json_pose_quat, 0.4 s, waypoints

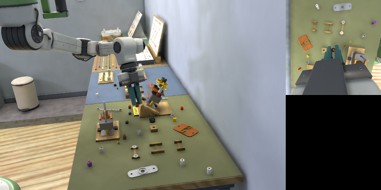R 711 -41 163, 13 -38 -91, -95 -30 -1, 13. Base. Camera 658 -991 608, 8 91 -40, 99 -11 -6
{"arm": {"position": [0.711, -0.041, 0.163], "rotation": [0.118, 0.787, -0.581, 0.170], "gripper": 0.013}, "base": [0.000, 0.000, 0.000]}

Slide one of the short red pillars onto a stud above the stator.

{"arm": {"position": [0.589, 0.059, 0.179], "rotation": [0.144, 0.700, -0.684, 0.149], "gripper": 0.000}}
